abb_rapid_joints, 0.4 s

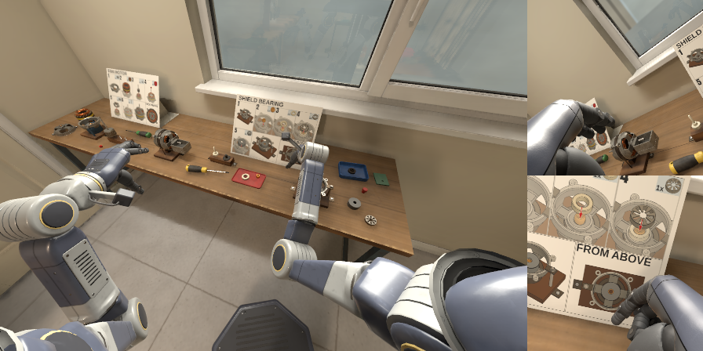R joints -30 41 47 84 -20 -67 24, 644 -203 115, 28 34 -90, 80 -61 2, 26, tips 15 19 124, 15 75 126, 7 44 74, -10 40 66, -22 39 59. L joints 46 27 -21 127 34 -82 -7, 497 282 285, 54 -5 -84, -83 8 -55, 96, tips 15 12 123, 21 -106 124, 4 -106 125, -13 -107 122, -28 -104 102. Torso joints 580. Base. Camera 112 -10 640, 66 -9 -74, -14 -99 0
T_ROB_R: MoveAbsJ [-29.7,41.3,47.2,84.0,-20.2,-67.4,23.9], vmax, fine, tool0;
T_ROB_R: g_MoveTo 26.0;
T_ROB_R: Set_thumb [15.0,18.6,124.0];
T_ROB_R: Set_index [14.8,75.4,125.6];
T_ROB_R: Set_middle [6.5,43.7,74.1];
T_ROB_R: Set_ring [-10.2,40.1,65.6];
T_ROB_R: Set_little [-21.6,39.4,59.0];
T_ROB_L: MoveAbsJ [45.5,27.5,-21.0,126.6,33.6,-81.7,-7.1], vmax, fine, tool0;
T_ROB_L: g_MoveTo 96.0;
T_ROB_L: Set_thumb [15.1,12.0,123.1];
T_ROB_L: Set_index [21.1,-105.7,124.2];
T_ROB_L: Set_middle [4.0,-106.2,125.3];
T_ROB_L: Set_ring [-12.5,-106.9,121.5];
T_ROB_L: Set_little [-28.1,-104.4,102.2];
Set_torso [580.5];
Set_base [0.0,0.0,0.0];

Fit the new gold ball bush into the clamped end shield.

T_ROB_R: MoveAbsJ [-35.4,47.7,40.0,71.1,-34.9,-68.1,32.6], vmax, fine, tool0;
T_ROB_R: g_MoveTo 25.8;
T_ROB_R: Set_thumb [15.1,18.7,124.0];
T_ROB_R: Set_index [14.8,74.5,125.6];
T_ROB_R: Set_middle [6.5,43.8,74.3];
T_ROB_R: Set_ring [-10.3,40.0,65.3];
T_ROB_R: Set_little [-21.4,39.5,59.0];
Set_base [-0.1,0.0,0.0];
